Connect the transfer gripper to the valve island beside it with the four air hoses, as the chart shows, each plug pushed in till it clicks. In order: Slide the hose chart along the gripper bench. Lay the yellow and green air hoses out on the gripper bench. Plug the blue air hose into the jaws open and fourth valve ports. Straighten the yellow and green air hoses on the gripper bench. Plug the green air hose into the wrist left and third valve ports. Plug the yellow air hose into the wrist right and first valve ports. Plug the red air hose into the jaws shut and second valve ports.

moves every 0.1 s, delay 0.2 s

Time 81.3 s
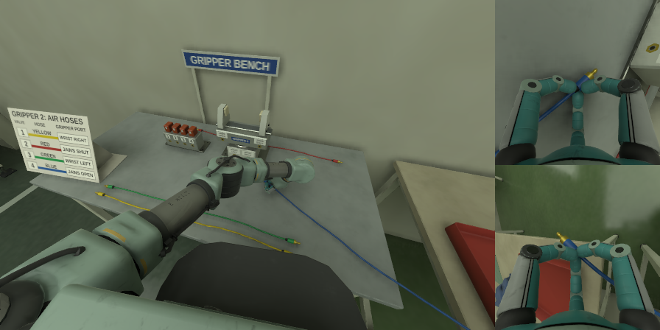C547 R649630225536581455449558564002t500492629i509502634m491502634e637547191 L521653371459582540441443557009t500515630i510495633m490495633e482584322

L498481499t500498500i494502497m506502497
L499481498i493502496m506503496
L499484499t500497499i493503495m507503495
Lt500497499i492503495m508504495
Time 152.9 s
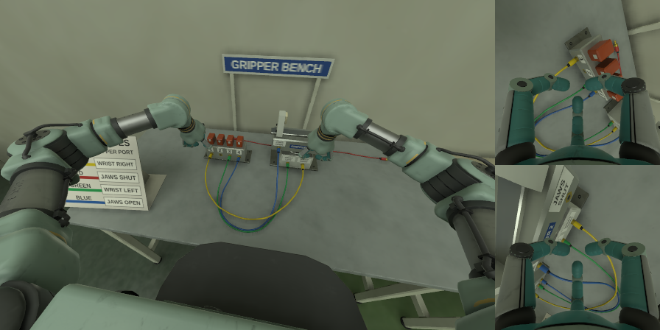C547 R563610373506594533486533407026t500479633i518510633m481510633e607565302 L450609390507588546513453587026t500521633i518489632m481490632e392559316

R559490474497520495500 L501480488502500500500
R564496472499521494500 L502485489503501499500
R565498470500522493500 L501487489504500500500
R564499468501522492500 L501487489504500499500
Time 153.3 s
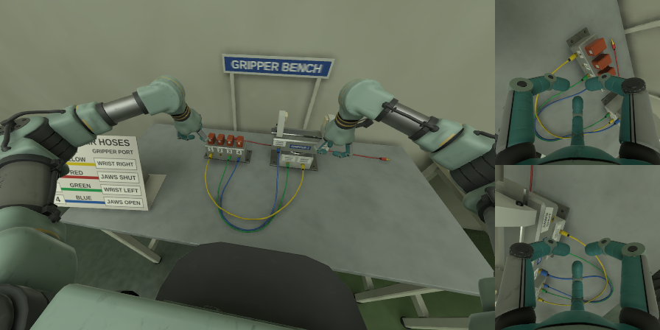C547 R576602366512597522471525408026t500479633i518510633m481510633e613555298 L449599386506589545513455588026t500521633i518489632m481490632e391553315

R562499465501522492500 L500487489505500500500
R560499462502522492500 L500487489505500499500
R559499461502522492500 L500487489505500499500
R558499459502522492500 L500487489505500499500
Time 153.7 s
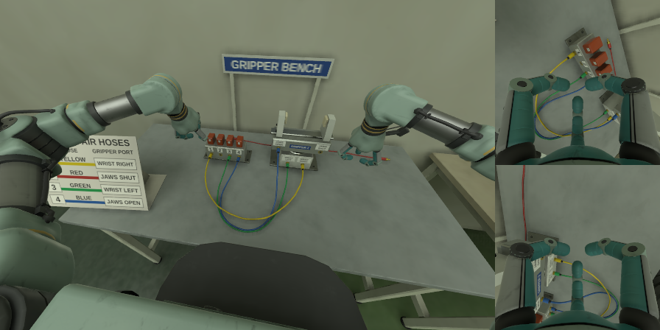C547 R597602357525595519452529417026t500479633i518510633m481510633e623552288 L449595383507587548513451586026t500521633i518489632m481490632e388552314

R556499456502522492500 L500487488505500499500
R554499454502521491500 L499487488505500500500
R552499452503521491500 L499487488505500500500
R551499450503521491500 L499487488505500500500
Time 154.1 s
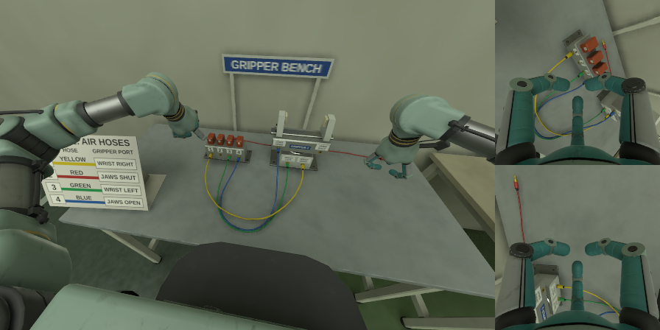C547 R617602345537592513436535432026t500479633i518510633m481510633e632550276 L449591380508584553513446583026t500521633i518489632m481490632e386551312

R549499448503521491500 L499487488505500499500
R546499446504521490500 L499486487505500499500
R544500444504521490500 L498486487505500499500
R541499442504521490500 L498486487506500499500
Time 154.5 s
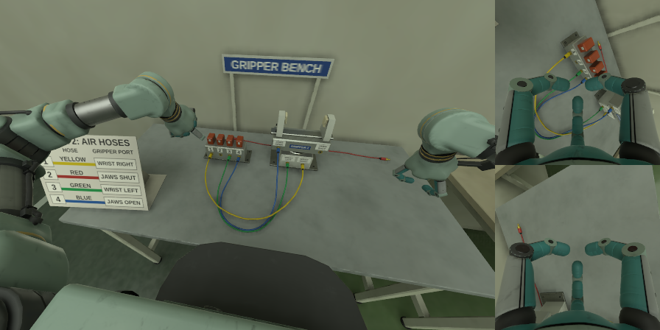C547 R634601329548588507426544450026t500479633i518510633m481510633e639549263 L449587377508581558513441580026t500521633i518489632m481490632e383550309

R540499441504520490500 L499486487506500499500
R537499439505520489500 L499486486506500499500
R534500437505520489500 L498486486506500499500
R531500436505520489500 L498487485506500499500
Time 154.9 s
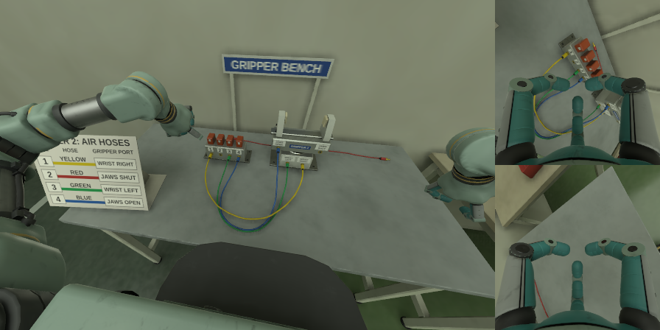C547 R648601311558582499422555470026t500479633i518510633m481510633e643550248 L449583373509577563512436576026t500521633i518489632m481490632e381549307

R529499435505520489500 L498486485506500498500
R526499434506520488500 L498486485507500498500
R523499433506519487500 L498485485507500498500
R519500433506519487500 L498486484507500499500
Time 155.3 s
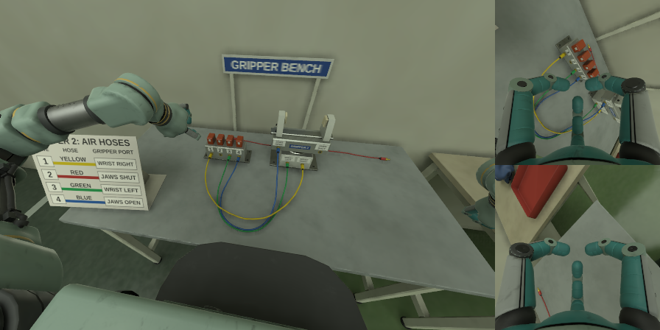C547 R660602291566575490425565490026t500479633i518510633m481510633e645552231 L449579369509573568511431572026t500521633i518489632m481490632e378548305

R517500436506518488500 L497487485506500499500
R513500446505515490500 L498489487505500499500
R510499459504511492500 L498492490504500499500
R505499474502507495500
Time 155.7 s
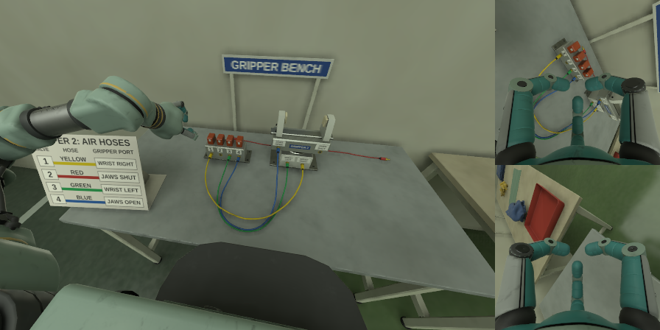C547 R667602270572566480434575510026t500479633i518510633m481510633e644553215 L448574365511567574510426566026t500521633i518489632m481490632e376547302

L498497497
hold
hold
hold
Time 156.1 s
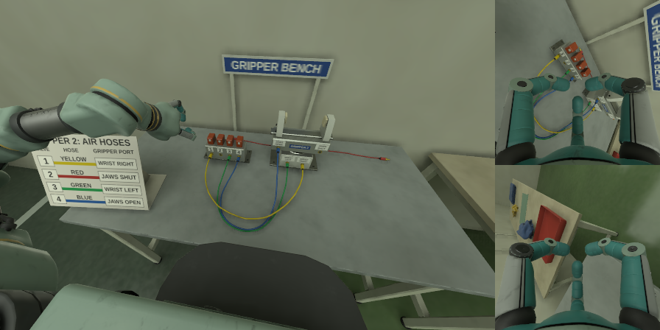C547 R670602260575562475441579519026t500479633i518510633m481510633e643553207 L448573363511564576509423564026t500521633i518489632m481490632e375547301

hold
hold
hold
R499498500
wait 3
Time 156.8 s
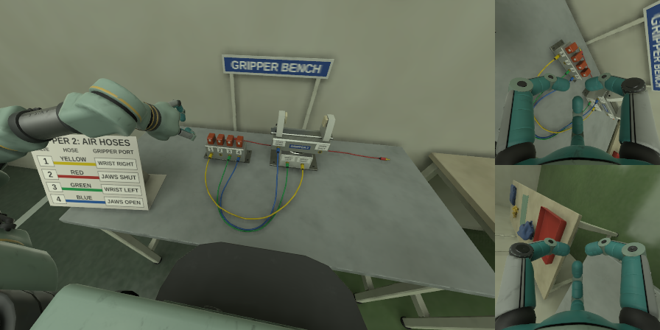C547 R670602260575562475442579520026t500479633i518510633m481510633e643553207 L448573363511564576509423564026t500521633i518489632m481490632e375547300

hold
B500498503
B498495510
B495490520
L500498498 B491485529
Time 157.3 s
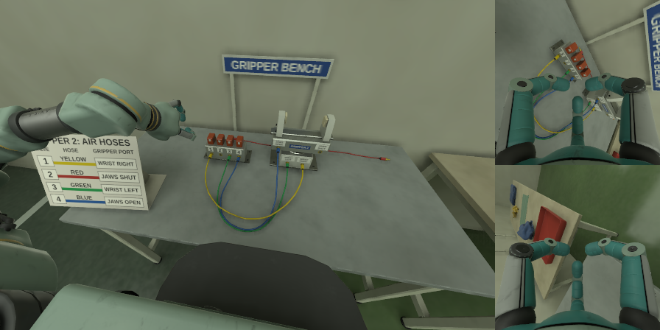C547 R670601260575562475442579519026t500479633i518510633m481510633e643553207 L448573363511564576509423564026t500521633i518489632m481490632e375547300

B489480538
B487476546
B485472555
B483468562
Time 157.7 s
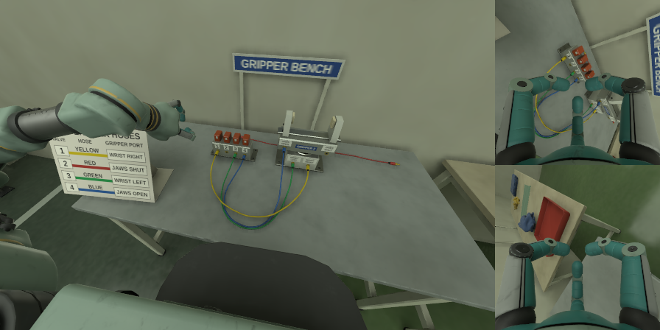C547 R670601259575561475442579519026t500479633i518510633m481510633e643553206 L448573362511564576509424564026t500521633i518489632m481490632e375547299

B482464568
B481461574
B480459579
B479457583
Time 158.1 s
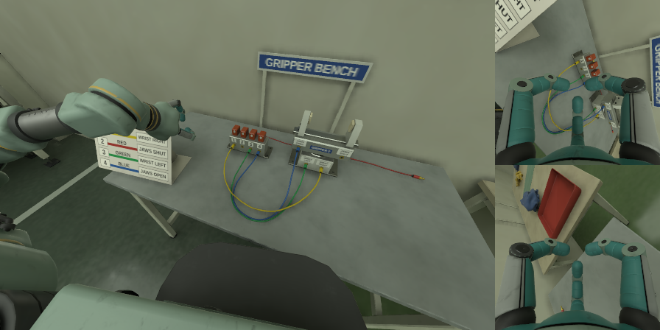C547 R670601260575562475442579520026t500479633i518510633m481510633e643553207 L448573363511564576509423564026t500521633i518489632m481490632e375547300

B478455586
B477454588
B477453589
B477453589
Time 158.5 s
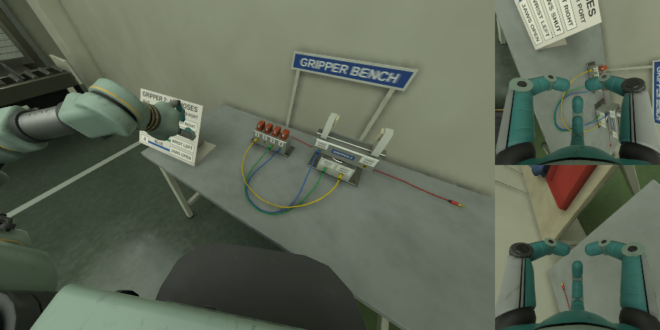C547 R670601260575562475442579520026t500479633i518510633m481510633e643553207 L448573363511564576509423564026t500521633i518489632m481490632e375547300

B478453589
B478455586
B479457583
B479459579
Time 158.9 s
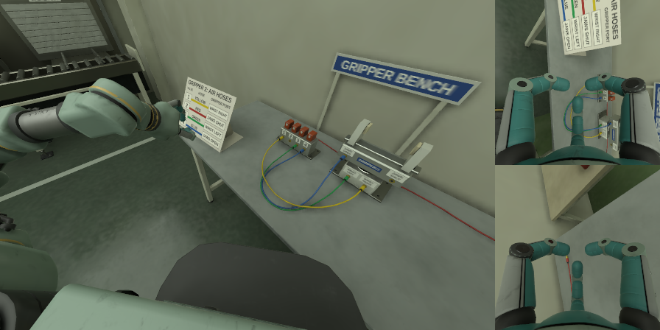C546 R670601260575562475442579520026t500479633i518510633m481510633e643553208 L448572363511564576509423564026t500521633i518489632m481490632e375547301

B481461575
B482464568
B484468562
B485472554
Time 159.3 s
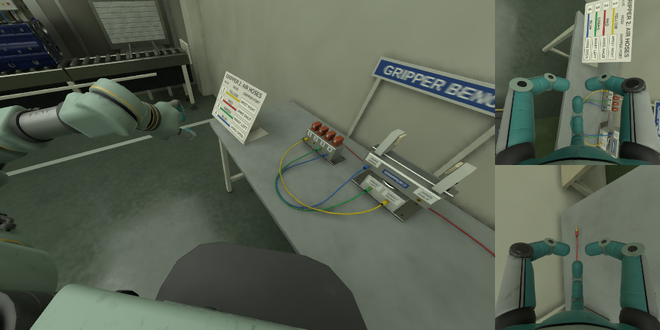C547 R670602260575562475441579520026t500479633i518510633m481510633e643553208 L448573363511564576509423564026t500521633i518489632m481490632e375547301

B487476547
B489480538
B492485530
B495490520
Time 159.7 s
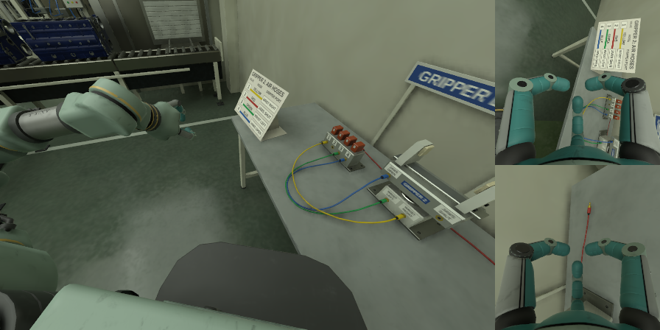C546 R670602260575562475441579520026t500479633i518510633m481510633e642553208 L448572363511564576509423564026t500521633i518489632m481490632e374547301

B497495510
hold
hold
hold
